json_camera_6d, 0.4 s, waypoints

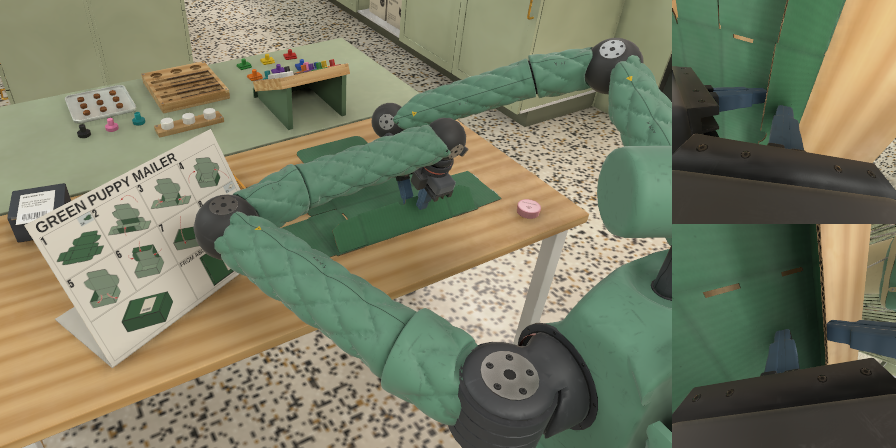R 180 -49 1495, 24 96 14, 38 4 -92, 0. L 205 -49 1434, -12 63 77, 44 73 -52, 0. Base. Camera 910, 0 -78 -62
{"right": {"position": [0.180, -0.049, 1.495], "rotation": [0.892, -0.276, 0.358, 0.382, 0.039, -0.923], "gripper": 0.000}, "left": {"position": [0.205, -0.049, 1.434], "rotation": [0.888, -0.280, 0.364, 0.444, 0.728, -0.522], "gripper": 0.000}, "base": [0.000, 0.000, 0.000]}

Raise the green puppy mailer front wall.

{"right": {"position": [0.181, -0.042, 1.498], "rotation": [0.892, -0.276, 0.358, 0.382, 0.040, -0.923], "gripper": 0.000}, "left": {"position": [0.231, -0.042, 1.406], "rotation": [0.892, -0.279, 0.355, 0.440, 0.712, -0.548], "gripper": 0.000}, "base": [0.000, 0.000, 0.000]}
